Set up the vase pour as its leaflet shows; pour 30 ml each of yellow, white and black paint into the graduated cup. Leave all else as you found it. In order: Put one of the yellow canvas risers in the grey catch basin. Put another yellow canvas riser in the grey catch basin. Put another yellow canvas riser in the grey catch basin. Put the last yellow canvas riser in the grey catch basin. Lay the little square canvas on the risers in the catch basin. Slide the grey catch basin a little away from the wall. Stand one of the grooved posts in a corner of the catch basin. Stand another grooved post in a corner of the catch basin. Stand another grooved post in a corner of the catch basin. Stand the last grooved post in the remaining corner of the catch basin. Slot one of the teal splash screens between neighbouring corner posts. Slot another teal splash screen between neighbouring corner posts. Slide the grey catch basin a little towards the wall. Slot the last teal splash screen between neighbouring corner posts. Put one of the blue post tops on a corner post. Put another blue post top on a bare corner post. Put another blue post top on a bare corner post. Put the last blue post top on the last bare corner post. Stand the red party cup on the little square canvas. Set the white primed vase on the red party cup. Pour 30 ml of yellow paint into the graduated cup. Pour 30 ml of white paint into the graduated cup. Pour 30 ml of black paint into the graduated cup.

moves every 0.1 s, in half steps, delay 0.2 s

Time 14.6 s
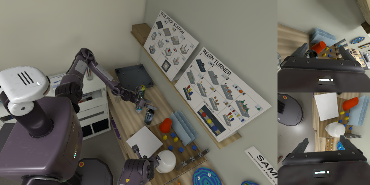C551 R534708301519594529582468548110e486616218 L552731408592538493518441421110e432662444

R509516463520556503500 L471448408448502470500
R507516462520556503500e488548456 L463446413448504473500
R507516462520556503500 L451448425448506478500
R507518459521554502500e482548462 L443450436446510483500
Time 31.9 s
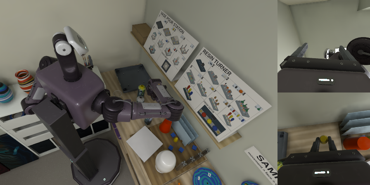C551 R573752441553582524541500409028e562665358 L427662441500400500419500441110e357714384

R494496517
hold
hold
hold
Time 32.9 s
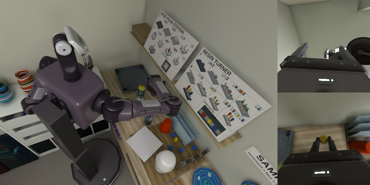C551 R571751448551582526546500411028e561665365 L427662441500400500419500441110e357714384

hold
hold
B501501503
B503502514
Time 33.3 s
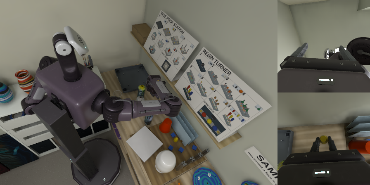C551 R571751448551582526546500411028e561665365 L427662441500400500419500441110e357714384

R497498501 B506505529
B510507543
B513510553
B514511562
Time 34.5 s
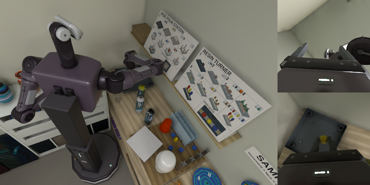C551 R518751519535582546580500440028e546665436 L391662450500400500453500412110e352713368

hold
hold
B500500500
R500504497 L500504497
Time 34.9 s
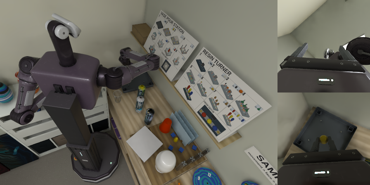C551 R509751526532582547583500444028e541665448 L386662450500400500457500410110e352713366

R497518500e498520504 L497518502e503522505
R496534501e498536504 L496534501e502538503
R497544499e497544502 L497546499e503544501
R500544500e497542502 L499548496e503542501
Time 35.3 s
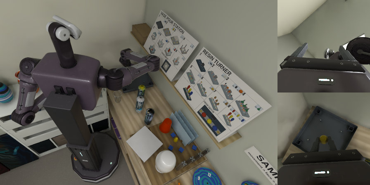C551 R510754525532582547583500444028e541666448 L387665450500400500458500409110e353715366

R501542497e498542501 L499544496e501542502
R499538496e498542501 L499540496e501542502
R498536497e498540501 L498536497e502542503
R499534498e498538501 L499536498e502542503
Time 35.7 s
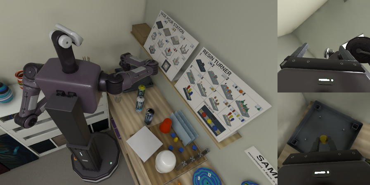C551 R510764526532582547583500444028e540676448 L387676450500400500458500409110e353724366

R499532498e498538501 L499536498e502542503
R499524498e498536501 L498528497e501542502
R499510498 L498512497e501526502
R499500498
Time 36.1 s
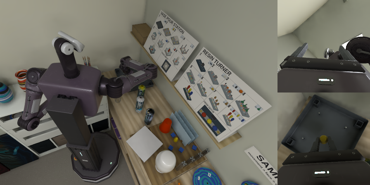C551 R510772526532582547583500444028e540685448 L387684450500400500457500409110e353733366

hold
hold
hold
R511504519500498500500
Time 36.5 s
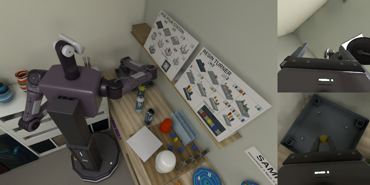C551 R510773526532582548583500444028e541687448 L387685450500400500457500409110e352736366

R522508543500494500500
R535512571500488500500
R547516592500486500500
R551518601500484500500
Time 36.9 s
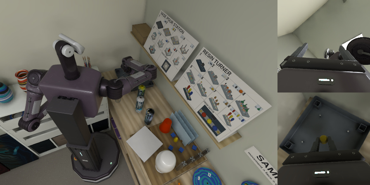C551 R513774532531582548585500447028e540687448 L387685450500400500458500409110e353736366

R550518599502484499500
R542518585503486501500
R532522563503490501500
R517526535502494499500
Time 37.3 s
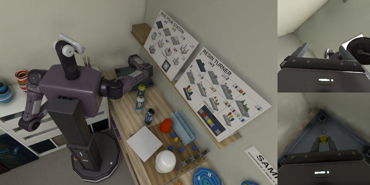C551 R524779555525582551590499457028e534689454 L387685450500400500458500409110e353736366

R505526511
R499516498
R498504497
hold
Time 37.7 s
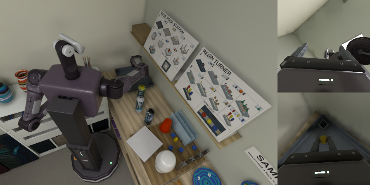C551 R528785561523582552592499460028e527694459 L387685450500400500458500409110e352736366

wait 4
R499498496
R499498496501500502500
R499500496
R499504496
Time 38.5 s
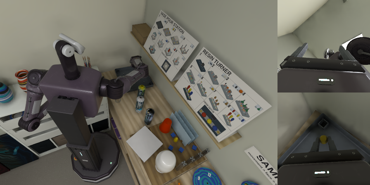C551 R528785561523582552592499460028e527694459 L387685450500400500458500409110e352736366

R499508496
R498510497
R498508497
R498510497
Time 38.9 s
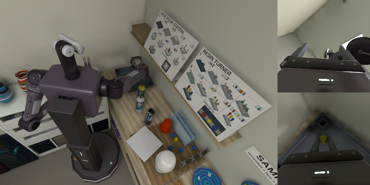C551 R528787561523582553592500460028e527695458 L387685450500400500458500409110e352736366

R498516497
R499500498500500500500
R499500498498500501500
hold
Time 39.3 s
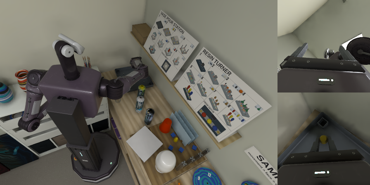C551 R528787561523581554592500460028e527696458 L387685449500400500457500409110e353736366

hold
hold
hold
hold
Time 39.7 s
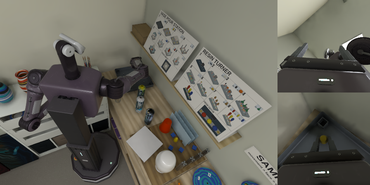C551 R528788561523582553592501460028e527696458 L387685450500400500458500409110e353736366

R498502497
R498506497
R497510495
R497510495
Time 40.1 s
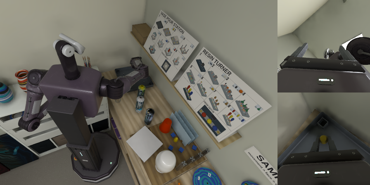C551 R528788561523581553592501460028e527696458 L387685450500400500458500409110e352736366

R497510495
R497510495
R497510495
R498510494
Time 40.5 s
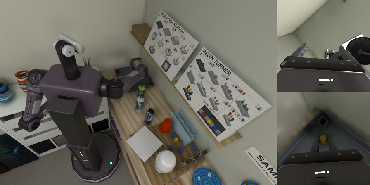C551 R528790561523581554592501460028e526697459 L387685450500400500458500409110e352736366

R498512494497500499500
hold
hold
R500500500500500500500
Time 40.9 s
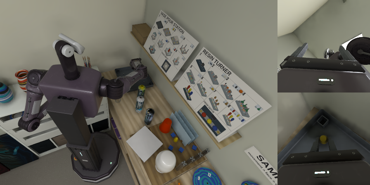C551 R528791561523581554591501459028e525698459 L387685449500400500458500409110e353736366

hold
hold
hold
hold
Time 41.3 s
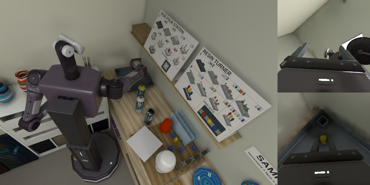C551 R528791561523581554591501459028e525698459 L387685450500400500458500409110e353736366

R499498498
hold
hold
hold
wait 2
